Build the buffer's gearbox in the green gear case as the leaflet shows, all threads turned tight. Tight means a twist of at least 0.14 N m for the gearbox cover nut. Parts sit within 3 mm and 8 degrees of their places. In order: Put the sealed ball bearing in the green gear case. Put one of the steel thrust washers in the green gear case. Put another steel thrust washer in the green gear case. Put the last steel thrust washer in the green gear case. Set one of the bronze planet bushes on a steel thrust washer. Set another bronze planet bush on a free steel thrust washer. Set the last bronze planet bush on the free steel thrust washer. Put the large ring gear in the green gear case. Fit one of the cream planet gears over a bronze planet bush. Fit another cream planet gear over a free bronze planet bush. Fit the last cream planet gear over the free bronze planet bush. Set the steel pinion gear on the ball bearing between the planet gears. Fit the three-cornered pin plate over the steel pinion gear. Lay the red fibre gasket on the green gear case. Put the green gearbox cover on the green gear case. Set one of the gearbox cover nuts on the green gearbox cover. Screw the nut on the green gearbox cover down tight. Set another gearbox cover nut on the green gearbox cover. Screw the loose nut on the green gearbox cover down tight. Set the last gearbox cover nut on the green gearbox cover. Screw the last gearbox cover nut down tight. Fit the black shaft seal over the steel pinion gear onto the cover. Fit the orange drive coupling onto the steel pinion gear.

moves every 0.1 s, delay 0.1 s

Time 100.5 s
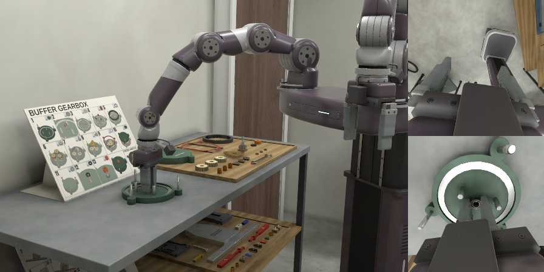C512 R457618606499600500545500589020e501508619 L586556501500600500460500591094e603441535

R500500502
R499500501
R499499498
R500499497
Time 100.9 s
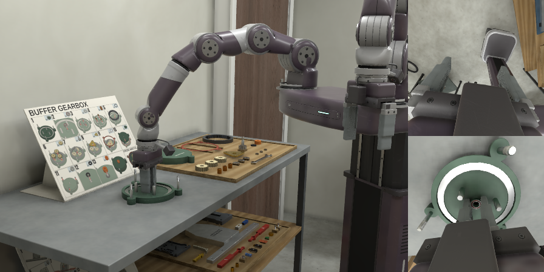C512 R457618606501600500545500590020e501509620 L586556501500600500460500591094e603441535

R502499498
R502499500
R502499501
R501498501
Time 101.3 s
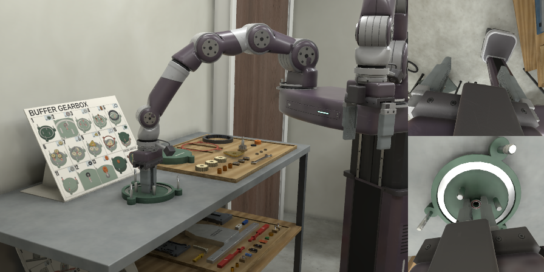C512 R457618606500600500545500590020e501508619 L586556501500600500460500591094e603441535

R499498501
R499499500
R500499499
R501499499
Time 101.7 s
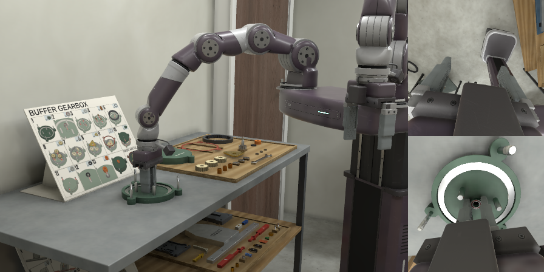C512 R457618606500600500545500589020e501509619 L586556501500600500460500591094e603441535

hold
R501500499
R501501500
R501502500
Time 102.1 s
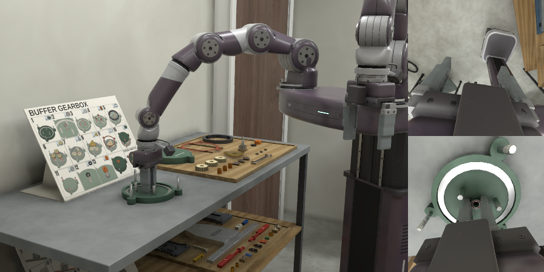C512 R457618606500600500545500589020e501509619 L586556501500600500460500591094e603441535

hold
R501501500
hold
hold
R500499500
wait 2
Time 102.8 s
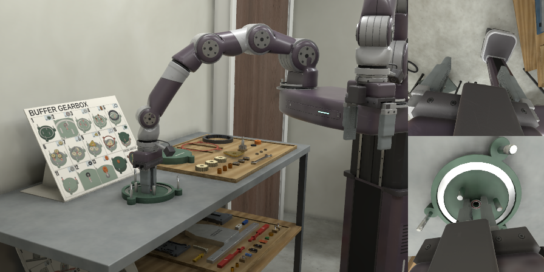C512 R457619606500600500545500590020e501509619 L586556501500600500460500591094e603441535

hold
R501499500500500500500
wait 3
R501499500500500500510
R501499500500500500508
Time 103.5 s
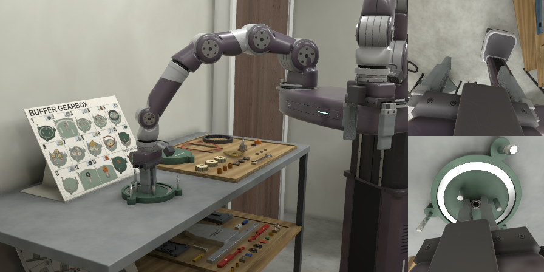C512 R457618606500600500545499589026e501509619 L586556501500600500460500591094e603441535

hold
hold
R501497501
R501489501499500501500
R501480500
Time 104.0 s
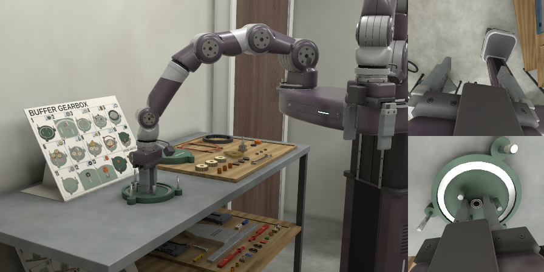C512 R457618606500600500545500590028e501507619 L586556501500600500460500591094e603441535

R501475500
R503474503
R511475513
R521478525
